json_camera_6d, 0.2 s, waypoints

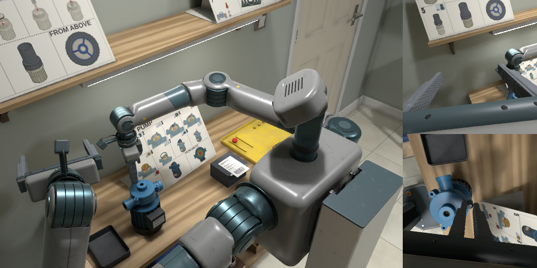R -245 160 1325, 2 79 61, -38 -56 74, 15. L -334 46 840, -44 -29 85, 89 -26 37, 128. Base. Camera 1939, -1 -79 -61
{"right": {"position": [-0.245, 0.160, 1.325], "rotation": [-0.925, 0.245, -0.289, -0.379, -0.561, 0.736], "gripper": 0.015}, "left": {"position": [-0.334, 0.046, 0.840], "rotation": [-0.115, -0.921, -0.372, 0.892, -0.261, 0.369], "gripper": 0.128}, "base": [0.000, 0.000, 0.000]}

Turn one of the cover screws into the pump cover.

{"right": {"position": [-0.245, 0.160, 1.325], "rotation": [-0.925, 0.246, -0.289, -0.379, -0.559, 0.737], "gripper": 0.001}, "left": {"position": [-0.334, 0.046, 0.840], "rotation": [-0.114, -0.921, -0.372, 0.892, -0.260, 0.370], "gripper": 0.128}, "base": [0.000, 0.000, 0.000]}
